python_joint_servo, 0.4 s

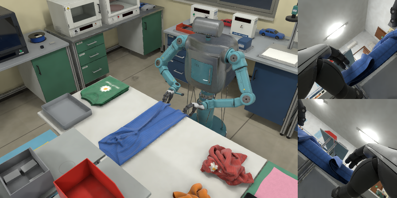R joints 27 40 -78 107 -82 -62 114, 461 -103 -11, 83 21 -52, 50 13 85, 66, tips 15 4 124, 21 89 126, 4 83 125. L joints 31 41 -82 107 -81 -63 116, 465 104 -9, 83 -23 -51, -49 14 -86, 68, tips 15 -4 124, 21 -88 125, 5 -86 125. Torso joints 249. Base. Camera 1649 909 1204, -56 -57 -60, -69 72 -4
right.servo_j([0.471, 0.701, -1.367, 1.873, -1.423, -1.075, 1.981])
right.gripper.move(0.066)
right.move_thumb(0.015, 0.004, 0.124)
right.move_index(0.021, 0.089, 0.126)
right.move_middle(0.004, 0.083, 0.125)
left.servo_j([0.538, 0.719, -1.439, 1.866, -1.408, -1.100, 2.017])
left.gripper.move(0.068)
left.move_thumb(0.015, -0.004, 0.124)
left.move_index(0.021, -0.088, 0.125)
left.move_middle(0.005, -0.086, 0.125)
torso.move(0.249)
base.move(0.000, 0.000, 0.000)

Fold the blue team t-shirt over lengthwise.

right.servo_j([0.480, 0.602, -1.397, 1.612, -1.745, -1.229, 2.252])
right.gripper.move(0.070)
right.move_thumb(0.015, 0.005, 0.124)
right.move_index(0.021, 0.088, 0.126)
right.move_middle(0.004, 0.088, 0.125)
left.servo_j([0.535, 0.609, -1.462, 1.606, -1.715, -1.256, 2.277])
left.gripper.move(0.069)
left.move_index(0.021, -0.089, 0.125)
left.move_middle(0.004, -0.088, 0.125)
